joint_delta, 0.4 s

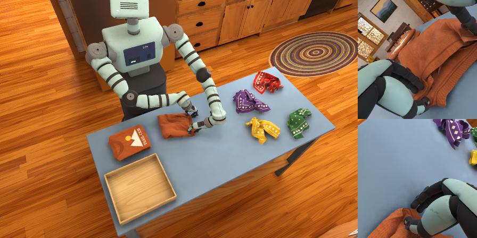R joints 73 0 -71 64 81 -71 24, 416 182 855, -6 -20 -98, 29 93 -21, 17, tips 14 28 102, 18 56 104, 3 59 104. L joints 57 28 -33 43 132 -106 -63, 536 147 857, -6 -22 -97, 28 93 -22, 16, tips 14 -28 102, 18 -55 104, 4 -60 104. Torso joints 284. Base. Camera 1167 -294 2098, -50 27 -82, 43 90 3

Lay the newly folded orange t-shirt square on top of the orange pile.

R495508497514497498507484t500509498i500492499m500492500 L497497499504496506499485t500492499i500507499m500507499 B500500500
